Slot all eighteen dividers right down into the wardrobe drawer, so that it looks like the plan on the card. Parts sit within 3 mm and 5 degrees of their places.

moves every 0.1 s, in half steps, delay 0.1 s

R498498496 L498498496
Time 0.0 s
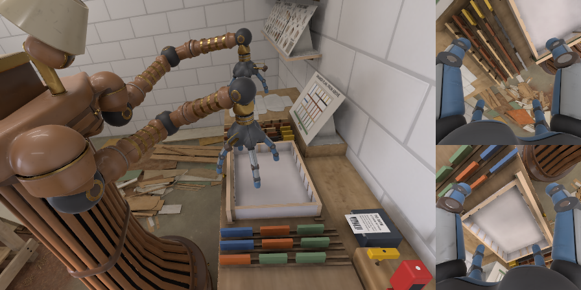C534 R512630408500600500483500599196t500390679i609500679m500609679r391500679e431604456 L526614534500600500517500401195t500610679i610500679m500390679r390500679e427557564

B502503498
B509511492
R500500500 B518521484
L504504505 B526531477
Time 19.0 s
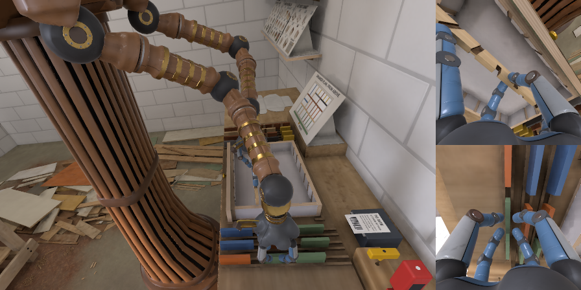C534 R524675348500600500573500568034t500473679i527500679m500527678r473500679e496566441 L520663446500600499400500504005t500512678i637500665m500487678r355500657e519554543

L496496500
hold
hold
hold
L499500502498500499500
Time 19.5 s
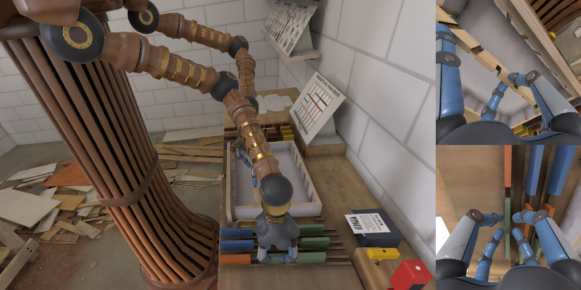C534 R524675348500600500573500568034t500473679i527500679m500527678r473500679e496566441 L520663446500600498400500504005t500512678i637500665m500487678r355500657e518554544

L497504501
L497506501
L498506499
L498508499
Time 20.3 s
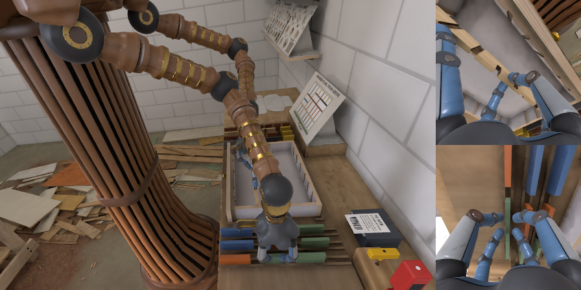C534 R524675348500600500573500568034t500473679i527500679m500527678r473500679e496566441 L520666446500600497400500504005t500512678i637500665m500487678r355500657e517556544

hold
hold
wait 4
L498510499
L500524500
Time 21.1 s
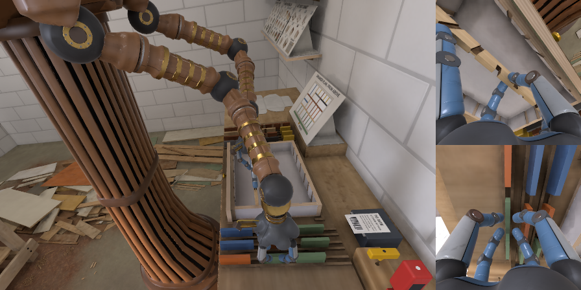C534 R524675348500600500573500568034t500473679i527500679m500527678r473500679e496566441 L520667446500600497400501504005t500512678i637500665m500487678r355500657e517557544

L499530502e495512492
L499530502e495512492
L499530502e495514492
R497500501 L499530502e494516494
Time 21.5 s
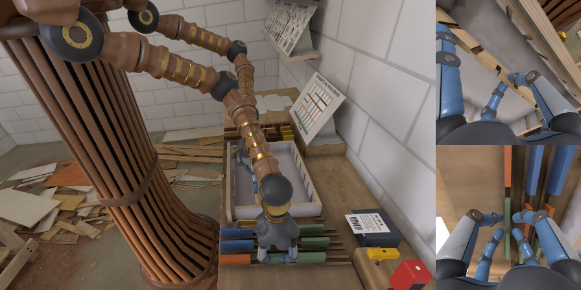C534 R524675348500600500573500568034t500473679i527500679m500527678r473500679e496566441 L520673446500600497400500504005t500512678i637500665m500487678r355500657e516560542

L499524502498500499500e493514496
R497500501 L499518502t499478485i497500502m501533475r505500504e495508497
R496514500 L499510502t500492496i498500501m501512493r502500502
R494528499 L500504500t500501500i500499500m500499500r500500501
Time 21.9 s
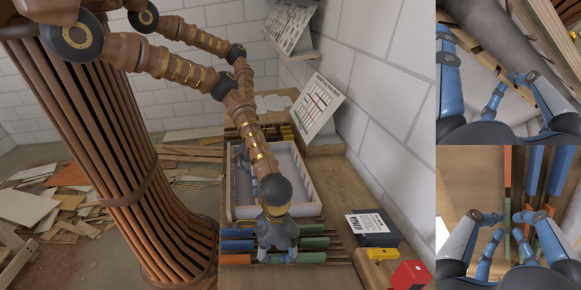C534 R524675348500600500573500568034t500473679i527500679m500527678r473500679e496566441 L520679446500600497400500504005t500512678i637500665m500487678r355500657e515562541

R494522499e484528492 Lt500501500i501500500m500499500r501500500
Re472538499 Lt500501499m500498500r501500500
Re467540501 Lt500501499m500498500r500500499
R498498499e463540499 Lt500504499i501500499m500495500r499500500
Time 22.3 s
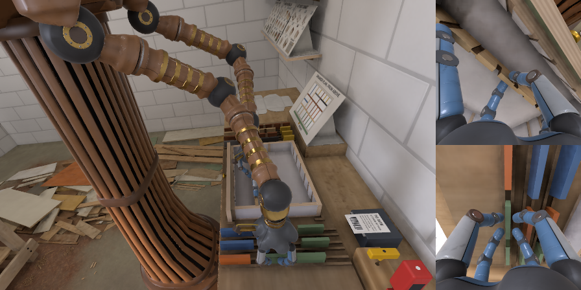C534 R524679348500600500573500568034t500473679i527500679m500527678r473500679e492572440 L520679446501600497400501504010t500515679i637500665m500485679r355501657e514563541

Re464540494 Lt500506499i505500496m500494500r501499502
Re464540494 Li506500495r501499502
R498502499t500503500i498500500m500498500r503500500e463540492 Lt500502500i506500495r501499502
R498514499t500505500i496500500m500496500r505500500e464540485 Li504500496
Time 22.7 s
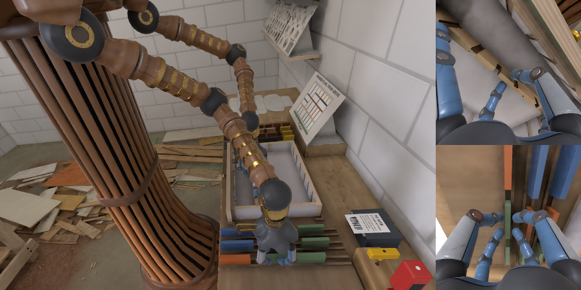C534 R524679348500600500573500568034t500473679i527500679m500527678r473500679e484580440 L520679446501600497400501504019t500520678i640500663m500481679r354500657e515563541

R497526501t500505500r505500500e477528484 L497496501r501500501
R497520501t500505500i495500500m500495500r505500500e492512490 L497478501r502500502
Rt500505500i495500500m500496500r505500500 L500456507r503500502
Rt500505500i495500500m500495500r506500500 L504444533500506500500i501500499r499500499
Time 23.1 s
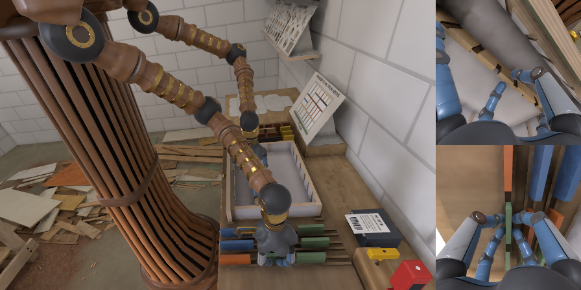C534 R524683348500600500573500568025t500479679i523500679m500523679r478500679e479586438 L520677446501600497400501504022t500521678i645500658m500479679r355500659e515562541

Rt500501500i499500500m500499500r502500500 L508444556500514500500e509446555
Rt500503498i495499497m500495497r505500497 L510462576500526500500e506440562
R497496501t500506496i490499494m499491494r509501494 L513480587500532500500e499444563
R498476499t500508495i488499493m499488493r511501493 L515492591502534501500e494448560
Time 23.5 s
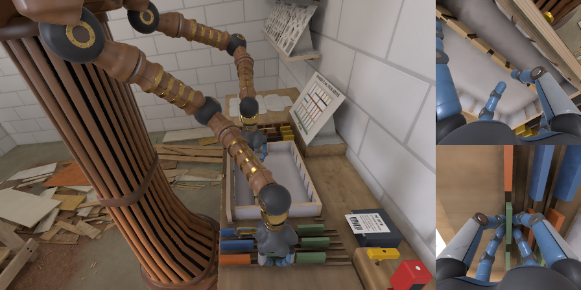C534 R524683348500600500573500568021t500481679i521501679m501521679r481499680e479586438 L522667457501600497401502515022t500521678i646500657m500479679r354500658e516551553

R498450499m498490495 L515498591502536501500e493448554
R497428501i490497495m497492496r508503496 L513500590502536501500e492448551
R497418505500502500500i491495496r507505497 L513498590503536499500e491448549
R496424530i491494496 L515498591503536499500e489450545
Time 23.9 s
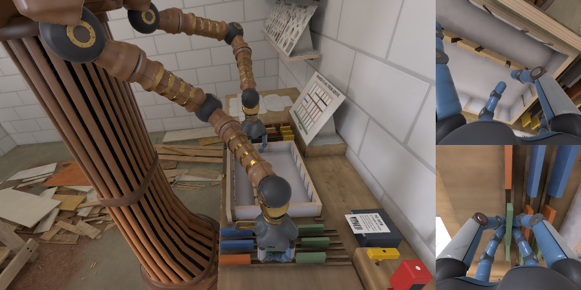C534 R524674348500600500573500568015t500483677i518503677m502518677r484498677e480584441 L525666477500600497409501541022t500521678i646500657m500479679r354500658e514540566

R492438559 L515498591500534500500e475466553
R489460584 L515498591500534500500e460484562
R486480599i491493495m495493497r507506496 L513498590503536499500e449502565
R487492607 L513498590503536499500e443508563
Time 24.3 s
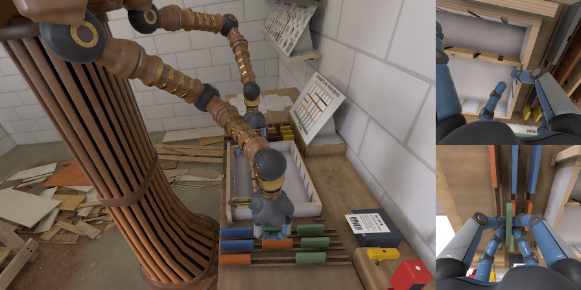C534 R522660359501600500574500567015t500483678i518502678m502518677r484498677e477577453 L529666497500600497424502564022t500521678i646500657m500479679r354500658e508532579

R488498608 L513500590501534498500e444504557
R488500608 L514498588501534498500e441506555
R487500607i491492495r507507496 L515498587503536499500e451498545
R487500607 L515498587503536499500e452498541
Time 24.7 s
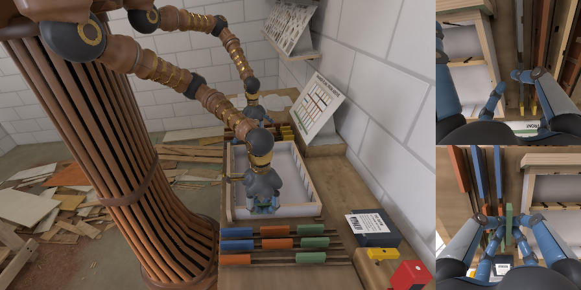C534 R520659383501600500574500567015t500483677i518502677m502518677r484498677e464570470 L532666518500600498444502583022t500521678i646500657m500479679r354500658e495533593

R487500607 L514498588501534498500e454494537
R488498608i491492495m494492496r507507496 L514498588501534498500e449502537
R486498608 L513498590503536499500e455500531
R486498608 L511498589503536499500e452506529
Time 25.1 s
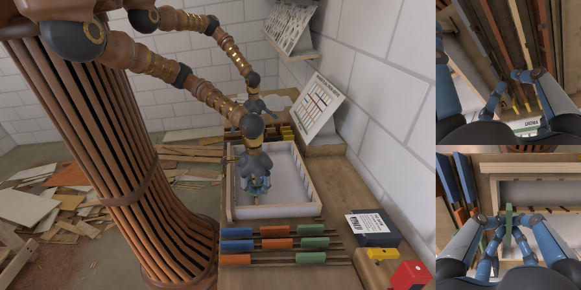C534 R518659407501600500574500567016t500483678i518502677m502518677r484498677e450562483 L536666537500600498468501595022t500521678i646500657m500479679r354500658e484531602

R488500608502498501500 L514502588501536498500e460502523
R487500607 L514530585501534498500e464526513
R487498607t501506497m493492496r507508496 L514550577501532498500e466546505
R488500608 L505538545501520498500e481536500
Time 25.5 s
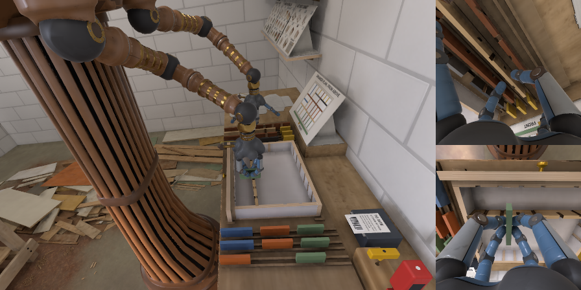C534 R515659432500600500573500568015t500483678i518502677m502518677r484498677e437553491 L539669557500600499495501600022t500521678i646500657m500479679r354500658e474533607

R488498608 Le497512498
R487498607
R487498607
R488498605e467474512 L498498496
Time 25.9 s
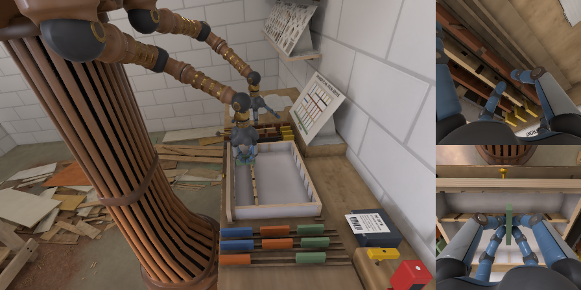C534 R513659456500600500573500568016t500483678i518502677m502518677r484498677e427545496 L540674564500600499504501600022t500521678i646500657m500479679r354500658e472537607

R487498607t501506497m492492496e475474510 L498498499
R487504602e479480508
R488510589e488490504
R491522560e508492502
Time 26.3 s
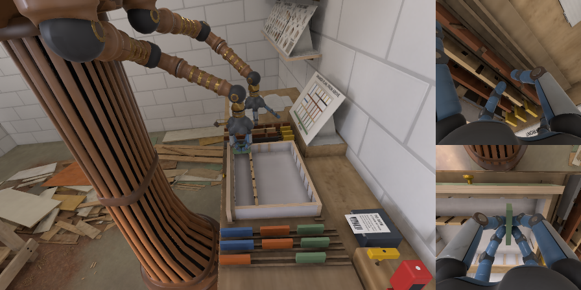C534 R510660479500600500573500568016t500483678i518502677m501518677r484498677e420540498 L540674564500600499504501600022t500521678i646500657m500479679r354500658e472537607

R496528530e514500499
R498520508e511506497
hold
R497498498
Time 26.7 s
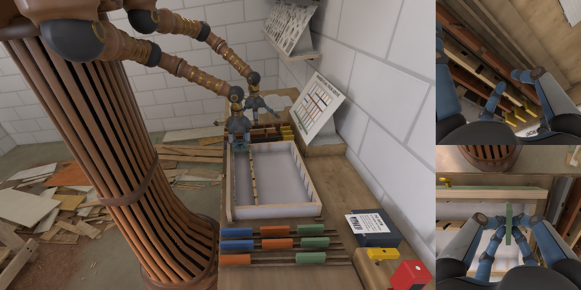C534 R509665488500600500573500568016t500483678i518502677m501518677r484498677e421540498 L540674564500600499504501600022t500521678i646500657m500479679r354500658e472537607

Rt501506497
Rt501506497
Rt501506497
R498498496t501506496
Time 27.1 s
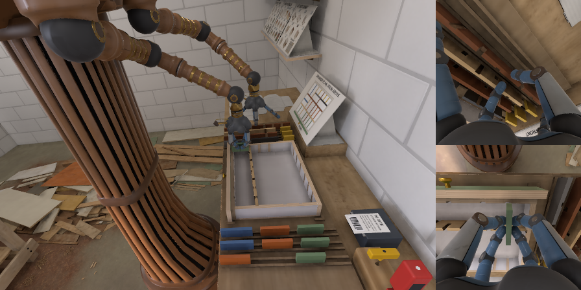C534 R509665488500600500573500568016t500483678i518502677m501518677r484498677e420540498 L540674564500600499504501600022t500521678i646500657m500479679r354500658e472537607

R499498495t501506496 L499498495
Rt501506497
Rt501506497
Rt501506497
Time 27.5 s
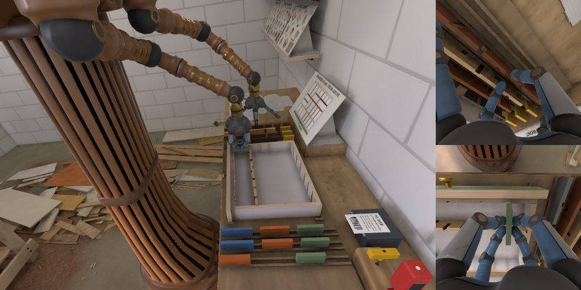C534 R509665488500600500573500568016t500483677i518502677m501518677r483498677e421540498 L540674563500600499504501600022t500521678i646500657m500479679r354500658e472537607

Rt501506497
R498500496t501506497
R499502495503498499500t501506497
R500504496503496499500t501506496
R499508497503498499500t502506496
R498510499t502506497
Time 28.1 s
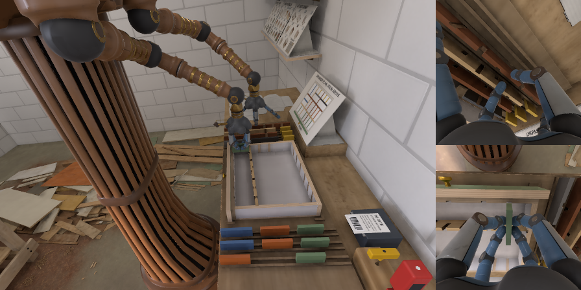C534 R510666488500600501572499569016t500483677i518502677m501518677r483498677e421541498 L540674563500600499504501600022t500521678i646500657m500479679r354500658e472537607

R497510498t502506497
R497508498t502506497
R497510498t502507497
R498510499t502506497
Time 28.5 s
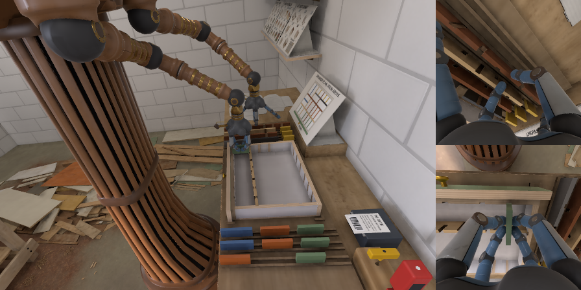C534 R510668488500600502572499569016t500483677i518502677m501518677r483498677e421542498 L540674563500600499504501600022t500521678i646500657m500479679r354500658e472537607

R499510497t502506497
R498508496t502506496
Rt502506497
Rt502506497
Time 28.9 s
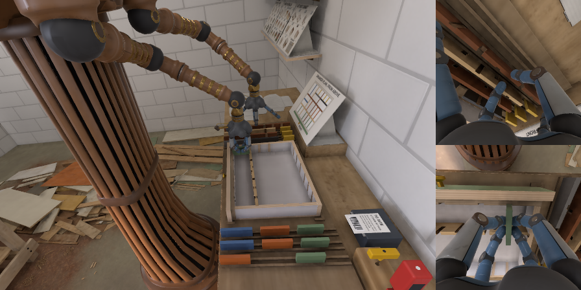C534 R510670488500600502572499569016t500483678i518502677m501518677r483499677e422544497 L540674563500600499504501600022t500521678i646500657m500479679r354500658e472537607

R497498498t502506497
Rt502506497
R497506498t502506497 L498506499
R497522498t502506497 L498522499502500501500
R498534499t502506497 L498534499e501536487
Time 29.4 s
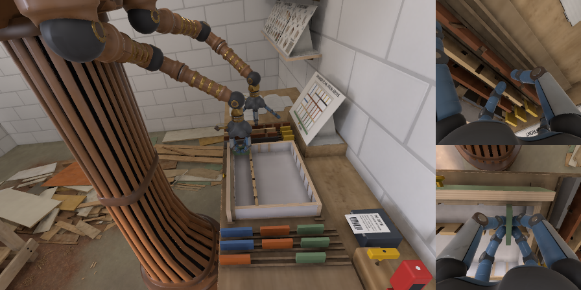C534 R510671488500600502572498569016t500483678i518502677m501518677r483499677e422544497 L540675563500600499504501600022t500521678i646500657m500479679r354500658e472538607

R498538499t502506496e518520490 L500536500e487552487
R497532498t502506497 L498526499e483548490
R497524498t502506497 L497510498e491524495
R497516498t501503498i496496498m496496498r504504498 Lt500496501m500505500e499508497
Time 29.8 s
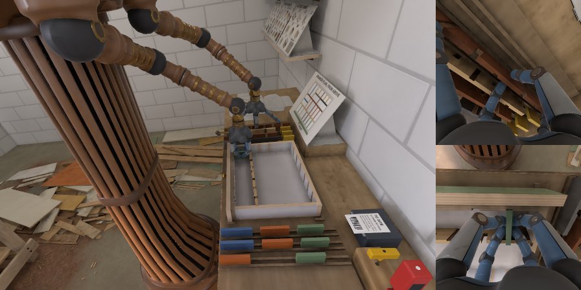C534 R510679488500600502572499569016t500483677i518502677m501518677r483498677e424549495 L540682563499600500504500600022t500521678i646500657m500479679r354500658e470546605

R498508499t500500499i499500500m500499500r501500500 L499498497
R497504498t500499500i501500500m500501500r499500500 Lt500495500m500505500
Rt500498500i502499500m500502500r498500500 Lt500494500m500506500
R497486498t500499500i501499499m499500499r499501499 Lt500494500m500501500
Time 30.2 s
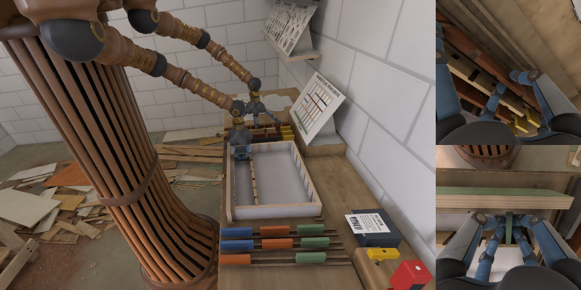C534 R510681488500600502572499569018t500482678i519503678m502519678r483498678e425550494 L541682564500600500504500600014t500517679i646500657m500483679r354500658e470547605

R498462499t500499500i502498500m499501500r499501500 Lt500495500
R502442485t500494500i506498500m499506500r493501500 Lt500494496i499500501m500510494r501500501
R509436461t500492501i508497501m498508501r491502501 Lt500484489i496500504m500529482r504500504
R518446432t500494501i508497501m497508501e522478506 L498498496t500475481i493500506m500542468r507500506
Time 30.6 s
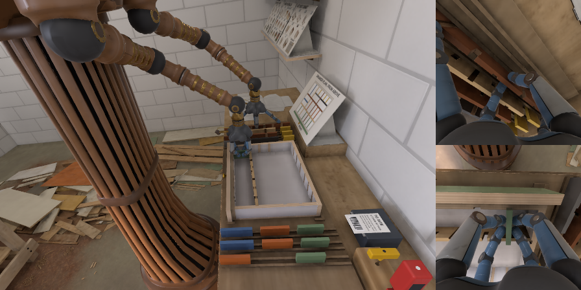C534 R510674487500600502572498569024t500479678i522503678m502522678r480498677e423546496 L541682564500600500504500600008t500512679i646500657m500484680r354500658e470547605

R528466404t500498501i502494500m495503500r497501501e540494499 Lt500472478i492500506m500544464r509500508
R532484382i494493497m494496497e550512491 Li492500506r511500509
R533494377i485490495m499496499e554524484 Lr511500509
R532498390i493499499e555526479 L499484497502500501500r510500508
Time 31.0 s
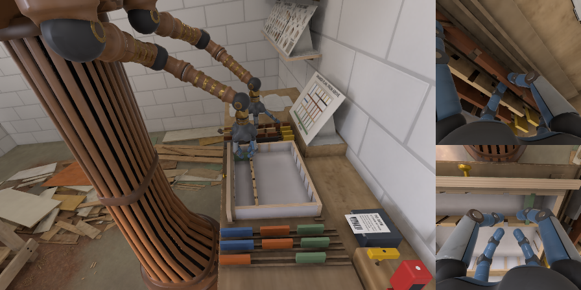C534 R515666470500600502572498569038t500473679i534500680m500530679r473500679e429545496 L541682564500600500504500600005t500511678i645500658m500486678r356500659e470547605

R530500397497500501500e557528476 L498460499t500472479
R530500397e561528474 L497434501
R528498396i499501500m500499500e563530470 L496416500
R530498392e565530467 L498414480500506500500r508500507
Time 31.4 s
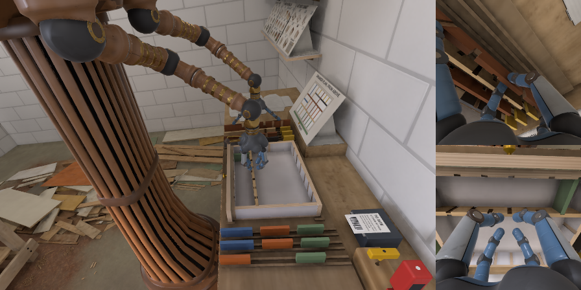C534 R523666446500600501572499569035t500473679i527499679m500528679r473500679e441550491 L541675563500600501504499600005t500511678i645500658m500487678r356500660e469542607

R530498392500502500500e568530462 L501426452500514500500
R532500390e567530459 L502448424499524502500
R533500391e565528455 L503470410499534502500r511500509
R530500392e565528451 L505486403500538500500
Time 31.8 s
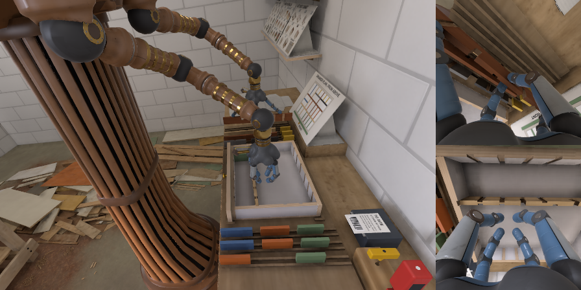C534 R530666423500600501573499568034t500473679i527500679m500527679r473500679e456557483 L541660555500600500514499599005t500511678i645500658m500487678r357500660e472533609

R529498394498500499500e564526448 L503494403500538500500
R528498396e565524443 L500496404499538502500
R528498396e563524438 L502496405499538502500
R529498394498502499500e564522434 L503498403500536500500
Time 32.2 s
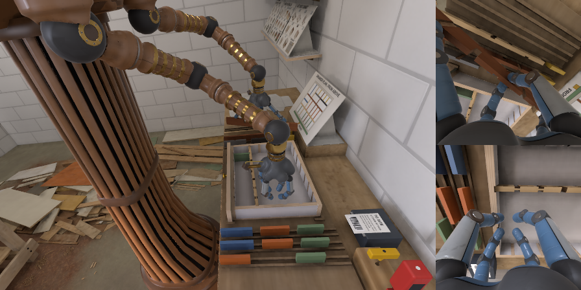C534 R537666400499600501573500569034t500473679i527500679m500527679r473500679e470563471 L543658534500600500542500591005t500511678i645500658m500487679r357500660e485533601

R530500392e563520428 L502498401500536500500
R530498392e562518425 L502496401498538499500
R529498394e559514421 L503496403498538499500
R528500396e556512419 L502498405500538500500
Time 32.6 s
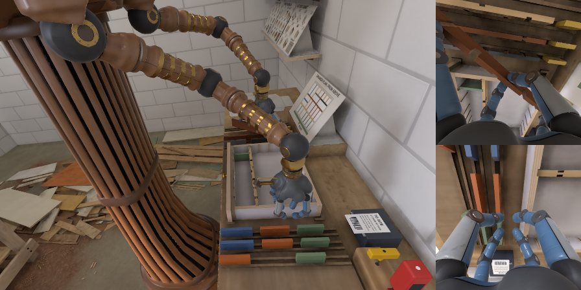C534 R544666377499600500573501568034t500473679i527500679m500527679r473500679e484567456 L544658512500600500566500575005t500511678i645500658m500487679r357500660e498534589

R530500397e554510416 L502498405500536500500
R529506403499502497500e546510416 L503498403500536500500
R523518416e536510421 L504496404498538499500
R514530438 L503496403498538499500
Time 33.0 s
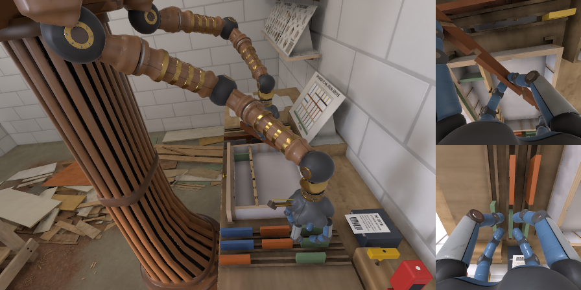C534 R552667354499600501574500568034t500473679i527500679m500527679r473500679e496569438 L545658492499600501585500553005t500511678i645500658m500487679r357500660e510535574

R506538471 L502498405500538500500
R501530491 L502498405500538500500
R497514501 L503498403498536499500e539502413
L502498405498536499500
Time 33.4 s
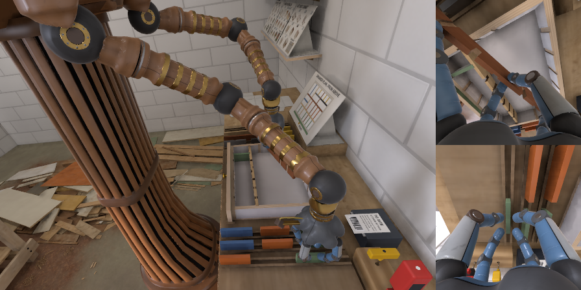C534 R554674346499600501574500567034t500473679i527500679m500527679r473500679e498572428 L546658471499600501597501526005t500511678i645500658m500487679r357500660e520537557

L503504406498536499500
L500514423498530499500
L501526452499518497500
L499524478498508499500
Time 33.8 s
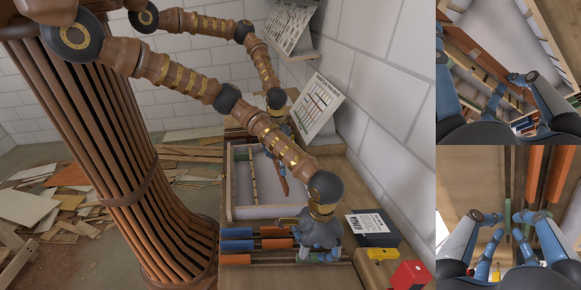C534 R554675346500600500574500567034t500473679i527500679m500527679r473500679e498573429 L547660451499600500600501500005t500511678i645500658m500487679r357500660e526538539

L497512493
hold
L498496503501500498500
hold
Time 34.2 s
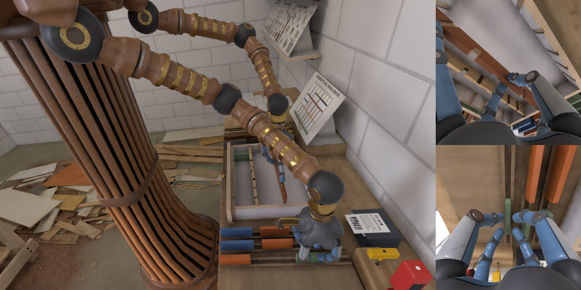C534 R554675346500600500574500567034t500473679i527500679m500527679r473500679e498573429 L547664448499600500600501496005t500511678i645500658m500487679r357500660e526541536

L498498499
L498500499498500499500
L501502503
L500504504
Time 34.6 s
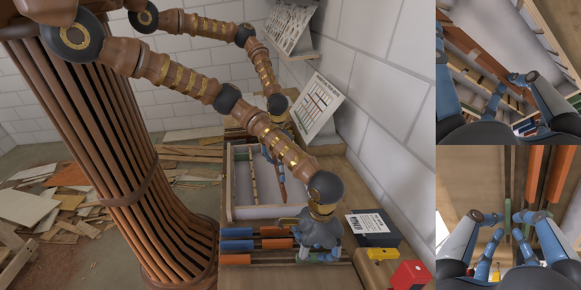C534 R554675346500600500574500567034t500473679i527500679m500527679r473500679e498573429 L547664448500600500600500496005t500511678i645500658m500487679r357500660e526541536

L499506502
L497506501
L497506501
L497508501
